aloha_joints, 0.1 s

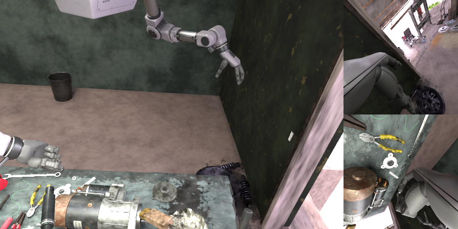R joints -63 50 90 -31 39 -88, 161 -405 122, 89 38 -27, -44 52 -73, 1, tips 15 34 109, 22 56 110, 5 45 64, -12 43 57, -28 40 52. L joints -13 33 114 24 -62 15, 429 403 187, 0 0 -100, -100 0 0, 96, tips 15 12 123, 26 -105 124, 5 -106 125, -16 -106 122, -40 -102 103. Torso joints 622. Base. Camera 670 -751 706, -35 76 -55, 88 46 7
[-0.221, 0.580, 1.990, 0.415, -1.075, 0.256, 1.00, 0.015, 0.012, 0.123, 0.026, -0.105, 0.124, 0.005, -0.106, 0.125, -0.016, -0.106, 0.122, -0.040, -0.102, 0.103, -1.100, 0.868, 1.565, -0.540, 0.677, -1.537, 0.01, 0.015, 0.034, 0.109, 0.022, 0.056, 0.110, 0.005, 0.045, 0.064, -0.012, 0.043, 0.057, -0.028, 0.040, 0.052, 0.622, 0.000, 0.000, 0.000]

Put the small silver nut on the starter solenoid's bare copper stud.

[-0.221, 0.581, 1.990, 0.416, -1.075, 0.257, 1.00, 0.015, 0.012, 0.123, 0.026, -0.105, 0.124, 0.005, -0.106, 0.125, -0.016, -0.106, 0.122, -0.040, -0.102, 0.103, -0.989, 0.778, 1.389, -0.646, 0.805, -1.522, 0.00, 0.016, 0.039, 0.107, 0.022, 0.051, 0.107, 0.005, 0.045, 0.064, -0.012, 0.043, 0.057, -0.027, 0.040, 0.052, 0.622, 0.000, 0.000, 0.000]
